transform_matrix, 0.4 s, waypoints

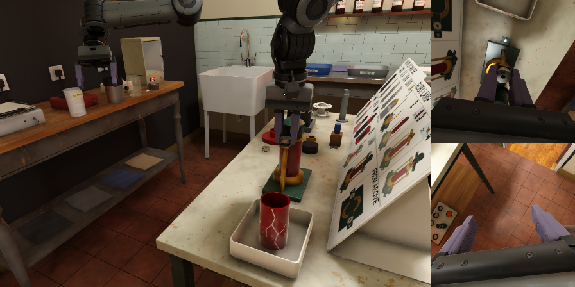R 455 -475 251, 44 36 -82, 64 -77 0, 94. L 466 144 164, -1 0 -100, 9 -100 0, 24. Base. Camera 1062 279 415, -80 -44 -40, -46 89 -4
right matrix: 0.631 0.640 0.438 0.455 0.526 -0.769 0.365 -0.475 0.570 0.000 -0.821 0.251; gripper: 0.094
left matrix: 0.996 0.091 -0.006 0.466 0.091 -0.996 -0.001 0.144 -0.006 0.001 -1.000 0.164; gripper: 0.024
base: 0.000 0.000 0.000

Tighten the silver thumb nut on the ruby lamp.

right matrix: 0.631 0.640 0.438 0.455 0.525 -0.768 0.365 -0.474 0.571 0.000 -0.821 0.251
left matrix: 0.693 -0.721 0.001 0.466 -0.721 -0.692 0.004 0.145 -0.002 -0.003 -1.000 0.164; gripper: 0.018
